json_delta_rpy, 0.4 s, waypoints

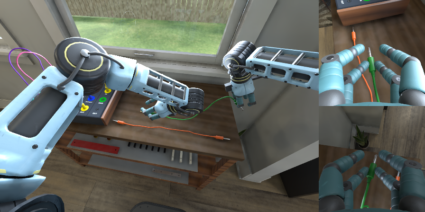R 561 -260 147, 9 -46 -88, -99 -15 -2, 23, tips 19 -20 131, 19 19 131, -19 12 133, -19 -13 134. L 486 125 105, 24 76 -61, 96 -29 3, 24, tips 18 20 131, 19 -20 131, -19 -12 134, -19 12 134. Base. Camera 132 12 538, 66 12 -75, 18 -98 0

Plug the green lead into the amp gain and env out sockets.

{"right": {"position": {"x": -27.0, "y": 124.4, "z": 83.4}, "rotation": {"roll": 17.2, "pitch": 0.2, "yaw": -9.4}, "thumb": {"thumb_x": 0.0, "thumb_y": -0.1, "thumb_z": 0.0}, "index": {"index_x": 0.0, "index_y": -0.1, "index_z": -0.1}, "middle": {"middle_x": 0.0, "middle_y": -20.2, "middle_z": -9.9}, "ring": {"ring_x": 0.0, "ring_y": 18.2, "ring_z": -7.5}}, "left": {"position": {"x": -24.3, "y": 49.7, "z": 96.2}, "rotation": {"roll": -31.7, "pitch": 7.0, "yaw": 13.4}, "grip": 0.22, "thumb": {"thumb_x": 0.0, "thumb_y": 0.6, "thumb_z": -0.1}, "index": {"index_x": 0.0, "index_y": -0.1, "index_z": -0.1}, "middle": {"middle_x": 0.0, "middle_y": 16.1, "middle_z": -7.1}, "ring": {"ring_x": 0.0, "ring_y": -14.7, "ring_z": -6.2}}, "base": {"forward": 0.0, "left": 0.1, "turn_left": 0.0}}
